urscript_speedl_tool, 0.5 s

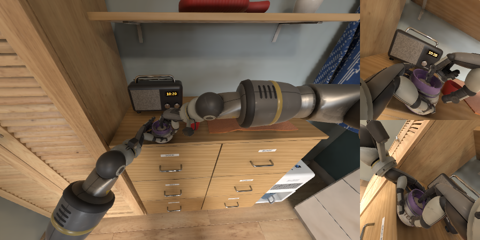R -49 309 341, -23 96 15, -82 -28 51, 22, tips 13 15 104, 13 63 106, 5 37 63, -8 34 56, -18 33 50. L -75 331 351, 84 34 43, 40 17 -90, 81, tips 14 1 105, 19 -114 89, 2 -89 105, -12 -85 101, -23 -79 90. Camera 363, 0 61 79, 100 0 0

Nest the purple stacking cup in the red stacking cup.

speedl(in_tool([-0.001, -0.002, 0.008, 0.00, 0.00, 0.00]), a=5) # right
rq_move(185) # right
set_thumb([0.000, 0.000, 0.000]) # right
set_index([0.000, 0.000, 0.000]) # right
set_middle([0.000, 0.000, 0.000]) # right
set_ring([0.000, 0.000, 0.000]) # right
set_little([0.000, 0.000, 0.000]) # right
speedl(in_tool([0.000, 0.000, 0.000, 0.00, 0.00, 0.00]), a=5) # left
rq_move(18) # left
set_thumb([0.000, 0.000, 0.000]) # left
set_index([0.000, 0.000, 0.000]) # left
set_middle([0.000, 0.000, 0.000]) # left
set_ring([0.000, 0.000, 0.000]) # left
set_little([0.000, 0.000, 0.000]) # left
